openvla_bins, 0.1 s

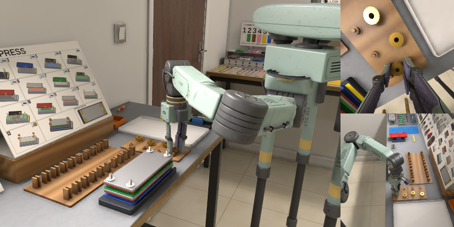R 15 106 1056, -3 95 31, 87 -13 47, 24. Base. Camera 1306, 3 -95 -31

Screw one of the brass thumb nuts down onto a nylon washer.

128 121 123 129 102 119 27 128 128 128
